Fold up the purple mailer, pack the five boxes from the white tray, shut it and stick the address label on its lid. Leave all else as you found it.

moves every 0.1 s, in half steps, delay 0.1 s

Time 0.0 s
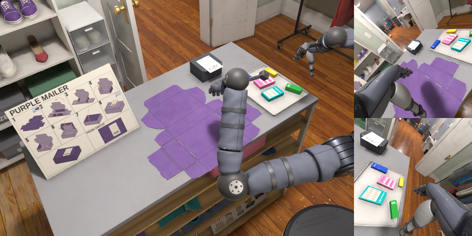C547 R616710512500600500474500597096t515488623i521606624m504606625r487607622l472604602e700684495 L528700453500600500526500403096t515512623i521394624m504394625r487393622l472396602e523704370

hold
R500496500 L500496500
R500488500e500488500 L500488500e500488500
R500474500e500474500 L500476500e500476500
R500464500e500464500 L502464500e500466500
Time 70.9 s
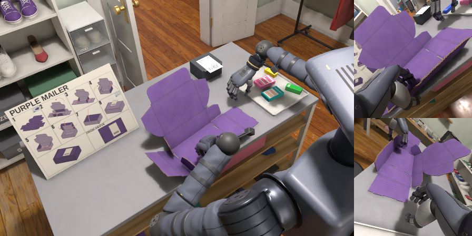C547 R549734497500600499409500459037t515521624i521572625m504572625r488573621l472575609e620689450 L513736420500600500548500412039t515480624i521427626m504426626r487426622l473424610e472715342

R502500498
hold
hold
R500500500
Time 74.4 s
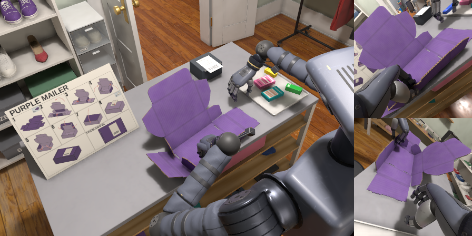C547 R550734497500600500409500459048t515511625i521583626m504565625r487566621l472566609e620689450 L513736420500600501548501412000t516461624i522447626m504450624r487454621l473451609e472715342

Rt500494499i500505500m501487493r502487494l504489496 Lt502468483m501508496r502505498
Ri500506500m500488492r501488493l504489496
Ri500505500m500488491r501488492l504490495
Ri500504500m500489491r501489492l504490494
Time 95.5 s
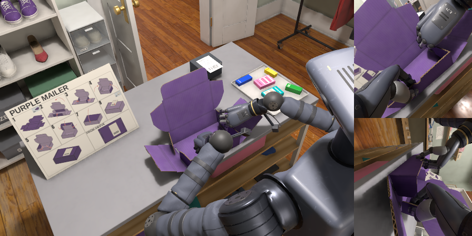C547 R528735462454569556420494441000t514539624i521550625m503551624r487551622l473549609e640717424 L510736423499600501537501407000t515461624i521449626m505450626r488453621l473451609e469712341

R500504498496500499500
R503510496496498499500
R505514495498496500500
R505518493498496500500
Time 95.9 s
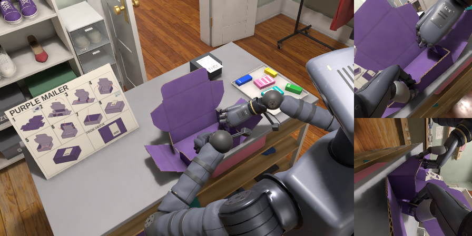C547 R528736462454570554420494440000t514539624i521550625m503551624r487550622l473549609e640716424 L510736423499600501537501407000t515461624i521449626m505450626r488453621l473451609e469712341

R505518493498496500500
hold
hold
R500510500
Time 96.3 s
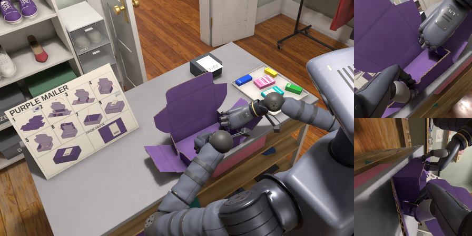C547 R529737461452569554422494438000t514539624i521550625m503551623r488550622l473549609e641716424 L510736423499600501537501407000t515461624i521449626m505450626r488453621l473451609e469712341

hold
R500510500498500500500m502494497r501495497
R502510498506500503500
R504512499513500506500
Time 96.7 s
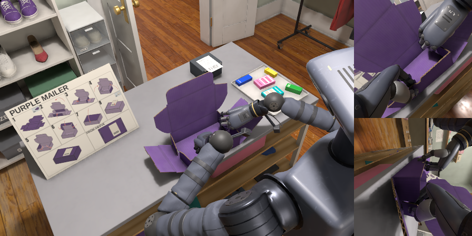C547 R528737461452569554422493438000t514539623i521551626m503551624r488550622l473549609e641717423 L510736423499600501537501407000t515461624i521449626m505450626r488453621l473451609e469712341

R502512498517500510500
R502510498517500510500
R500510498517500508500
R500508500515500508500
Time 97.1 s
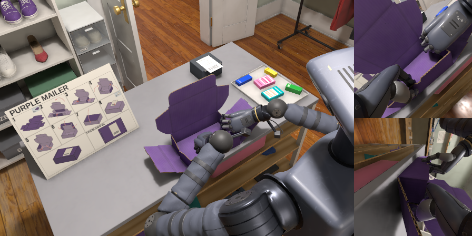C547 R529738460448558562422496438000t514539623i521551626m505551624r488551622l473549609e645718420 L510736423499600501537501407000t515461624i521449626m505450626r488453621l473451609e469712341

R500508500
hold
hold
R498512498509498505500
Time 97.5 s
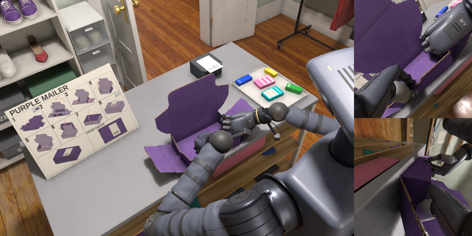C547 R529738460446554565422497438000t515539623i521551626m505552624r488551622l473549609e646719418 L510736423499600501537501407000t515461624i521449626m505450626r488453621l473451609e469712341

R498512498515498508500t506532483i498479489m500492496r501495498
hold
R500516500
Lt504470486i497526485m500504498
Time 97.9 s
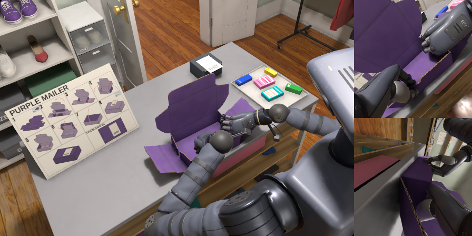C547 R529737460444550567422497437000t515539623i521551626m505552624r488551622l473549609e647719418 L510736423499600501537501407000t515461624i521449626m505450626r488453621l473451609e469712341

hold
Lt502477490i498520490m500503498r500503498
Lt500492497i499507497m500501499r500501499
Lt500501500i500499500m500499500r500499500l500499500
Lt500502500i500498500m500498500r500498500l500498500
Lt500503500i500497500m500496500r500496500l500496500
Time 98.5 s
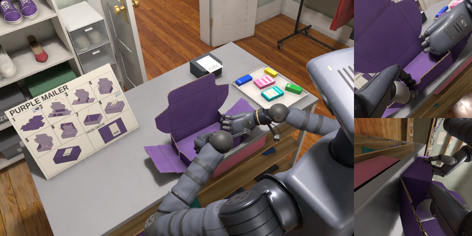C547 R529737460445550566422497437000t515540623i521551626m505551624r488551622l473549609e647719418 L510736423499600500537501407000t515463624i521448626m505449625r488452621l473451609e469712341

Lt500504500i500496500m500496500r500496500l499495500
Lt500511500i500483501m500488500r500487500l499485501
Lt500518500i500478500m500483500r500477501l499477501
Lt500517500i500483499m500480500r500481501l500478500
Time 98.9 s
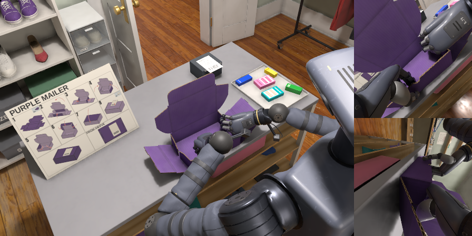C547 R528738460445550566422497437000t515540623i521551626m505552624r488551622l473549609e647719418 L510737423500600500537500407017t515471624i521437626m505440625r487443621l471440610e469712341

Lt500510500i500490499m499486500
Lm499492500r500492500l501493499
hold
Ll501498500
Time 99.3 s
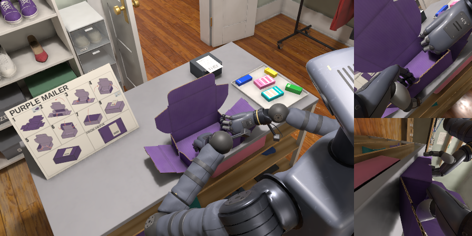C547 R528738460445550566422497437000t515540623i521551626m505552624r488551622l473549609e647719418 L510737423500600500537500407046t515484624i521423625m504423625r487425622l472421609e469712341

hold
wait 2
L500492502
L500454502
L496416499
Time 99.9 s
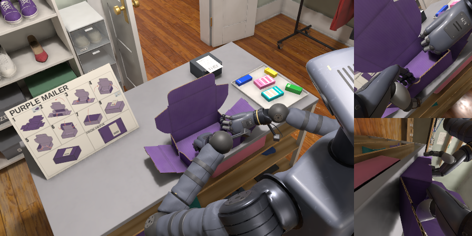C547 R528738460445550566422497437000t515540623i521551626m505552624r488551622l473549609e646719418 L510736423500600500537500407047t515484624i521422625m504422625r487422622l473420609e469712341

L475410490500502498500
L450426479500508498500
L426454467505530497500
L413476459511552495500
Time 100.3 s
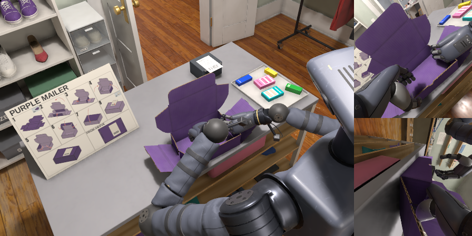C547 R529738460445550566422497437000t515540623i521551626m505552624r488551622l473549609e646719418 L505718420500600501535500406047t515484624i521422625m504422625r487422622l473420609e464706343

L407486455513560496500
L409488457515560494500
R502516498508500503500 L412494467515558494500e464418382
L413500474513556494500e476422416
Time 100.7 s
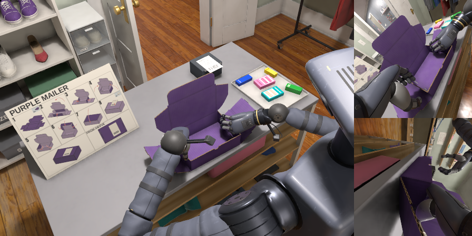C547 R528738460445550566422497437000t515540623i521551626m505551624r488551622l473549609e647719418 L486714411505600508494508401047t515484624i521422625m504422625r487422622l473420609e450693314

L410504477513552494500
L408508479513550496500
L408512479513554496500
L406512481513558494500
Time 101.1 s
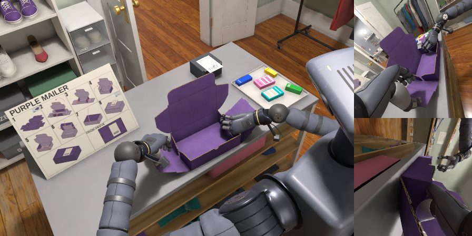C547 R528738460445550567422497438000t515540623i521551626m505552624r488551622l473549609e646719417 L467714406513598514455518412047t515484624i521422625m504422625r487422622l473420609e447681301

L413524486515560494500
L432552496515562496500
L457558504510552497500
L485534506504528499500
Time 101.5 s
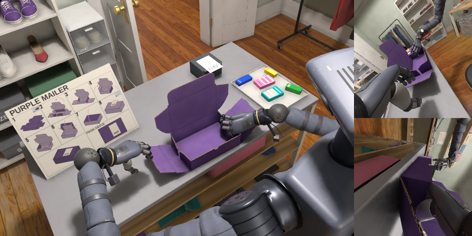C547 R528738460445550567422497438000t515540623i521551626m505552624r488551622l473549609e646719417 L448720402524596517424530443047t515484624i521422625m504422625r487422622l473420609e448688313

hold
R502514498
hold
hold
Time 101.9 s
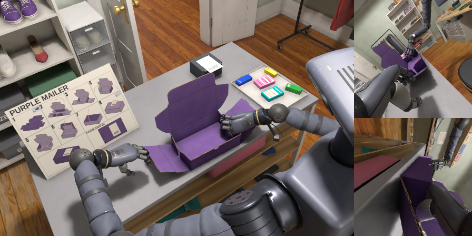C547 R529738460445550567422497438000t515540623i521551626m505552624r488551622l473549609e646719417 L447724403527595516417532453047t515484624i521422625m504422625r487422622l473420609e449690319

Rt505531484m500491495 L500502502
L499502504
hold
L499502504
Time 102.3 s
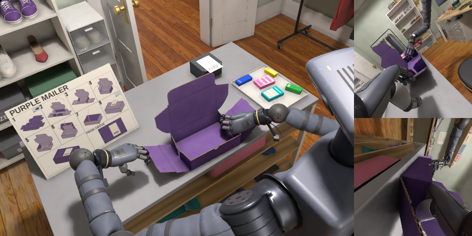C547 R528738460445550567422497438000t515539623i521551626m504551624r488551622l473549609e646719417 L447724403527595516417531453047t515484624i521422625m504422625r487422622l473420609e449690319

hold
hold
L507530507
L516552514
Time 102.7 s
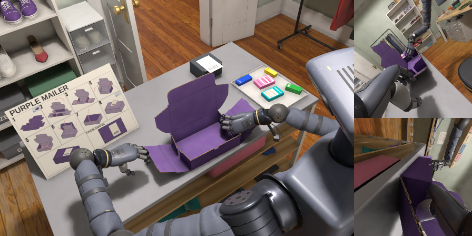C547 R528738460445550567422497438000t515539623i521551626m504551624r488551622l473549609e646719417 L447725403527595516417531453047t515484624i521422625m504422625r487422622l473420609e449690320

L537526525
L554486534
L556472532m500496501
L549474527m500492502
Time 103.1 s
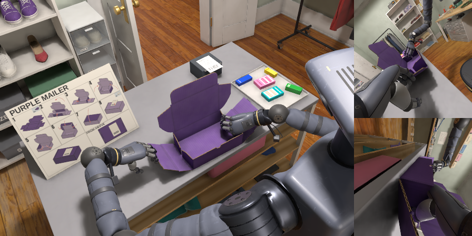C547 R529738460445550567422498438000t516539623i521552626m504551624r488549622l473549609e647719417 L454727408527595517418532453043t515484624i521423625m504429624r487422622l473420609e450693321

L549474527m500491502
L554470532m500492501e498494516
L558470534495502505500m501494501
Ri498477489r500498499 L560476535492500511500
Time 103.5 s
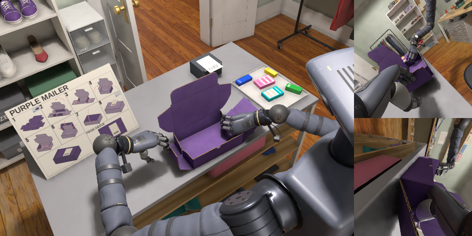C547 R529738460445550567422498438000t516540623i521552626m504551624r488549622l473549609e647719417 L465720414527595516417531453048t515484624i521422625m504420625r487422622l473420609e450693323

L562484535490500517500
L561490537487500518500m500501500
L557494536487500520500
L554504534487500522500m499502500
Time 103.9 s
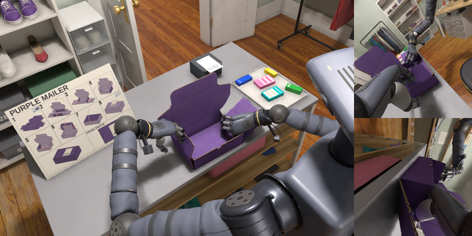C547 R529738460445550567422498438000t516540623i521552626m504551624r488550622l473549609e647719417 L478717422515599508414517451048t515484624i521422625m505419626r487422622l473420609e451692332

L543514526489500521500
L532518519492500517500m500501500
L517514510
L505506505m500499500
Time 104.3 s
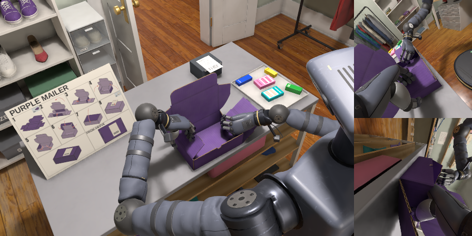C547 R529738460445550567422498438000t516540623i521552626m504551624r488550622l473549609e647719417 L486720426500600500413500450046t515484624i521423625m504423625r487422622l473420609e452691341

L500502502500500500500
hold
Li500498500m500498500
L503506505
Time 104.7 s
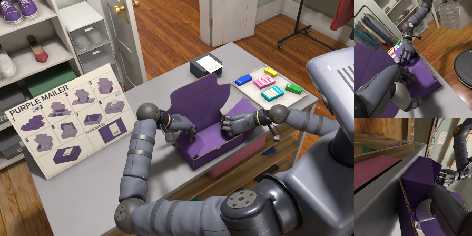C547 R529738460445550567422498438000t516540623i521552626m504551624r488550622l473549609e647719417 L486720426500600500413500450046t515484624i521424625m504423625r487422622l473420609e453691342

R498512500508498503500 L517518508
R498514500509498505500 L531532512500498500500i500497500
L525540512i500496501
Rt503530484 L511540508i500496501m500498500
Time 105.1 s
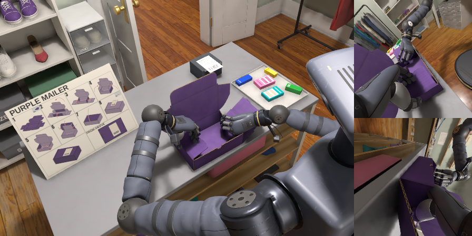C547 R529738460444548568422498438000t516540623i521552626m504551624r488550622l473549609e647719417 L491724428500600501414501450046t515484624i521424625m504422625r487422622l473420609e454693343

Rt504532483i498479490m500493496r501495498 L500538502
L498534502i500498500
L498520502i500500499
Li500502500
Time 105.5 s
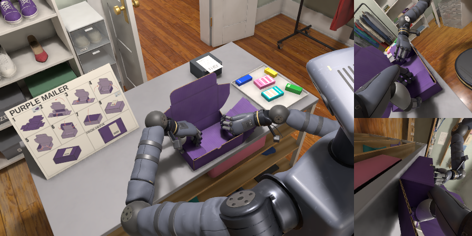C547 R529738460445549568422498438000t516540623i521552626m503551624r488550622l473549609e647719417 L491731428500600501414501450049t515484624i521420626m504421625r487422622l473420609e456696342

Lt500497500i500502500
Lt500492499i500504500m500501500
L498504502t501486498i500507499m500504500r500505500l500504500
L496510501t502475495i500512498m500507499
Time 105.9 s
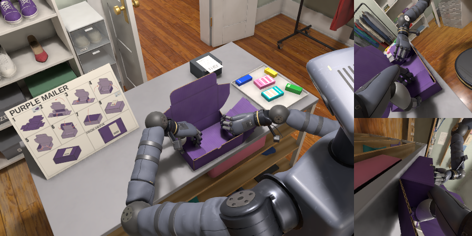C547 R529738460445549568422498438000t516540623i521552626m503551624r488550622l473549609e647719417 L491731428500600501414501450045t515482624i521423625m504421625r487422622l473420609e456696342

L494516499498498500500t503465489i499517496m500509498
L496518499m500507498
L500522502t503469489i500516496m500508499r500505500l500505500
L503524505i500514496m500507499l500506500
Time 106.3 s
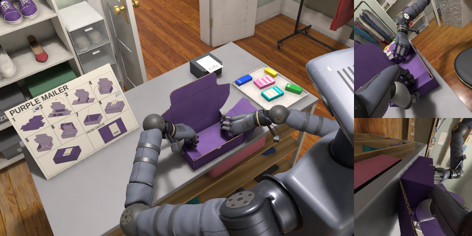C547 R528738460445548568422498437000t516540623i521552626m503551624r488549622l473549609e647719417 L488733426500600500414500448022t515469621i520433623m504431623r487427622l473424609e456696341

L505524505t503473490i500514497m500506499r500506500l500506500
L506524503t503473489m500505499l500505500
R498514500 L502524502t503476490i500512497m500504500r500504500l500504500
L500530502
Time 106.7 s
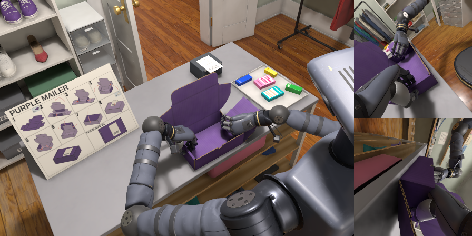C547 R529738460445548568422498438000t516540623i521552626m503551624r488549622l473549609e647719417 L488735426500600501414500449012t516464621i521437623m504436623r487433622l473432609e456697340

L498536500
L496540497
L494542497r500505498
L492544497
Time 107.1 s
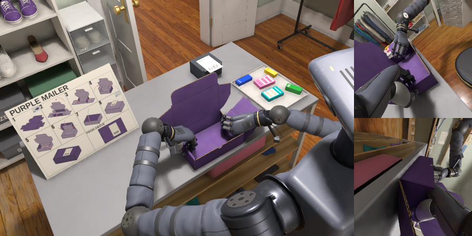C547 R529738460445548569421498438000t516540623i521552626m503551624r488549622l473549609e647719416 L488735426501600502414502449012t516463621i521436623m504435623r487435622l473433609e456697339

L492546497
L492548497
R494514499
hold
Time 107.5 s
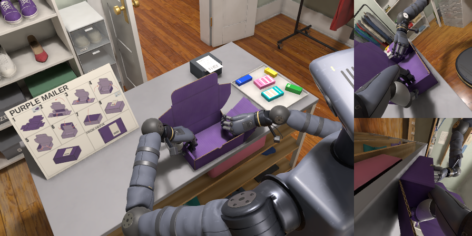C547 R529738460445548569421499438000t516540623i521552626m503551624r488549622l473549609e646720416 L488736426501600503414503449013t516464621i521436623m504435623r487436621l473433609e456697339

hold
hold
hold
R496514501
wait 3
L492542497
L492538497
L492534497
L492530497
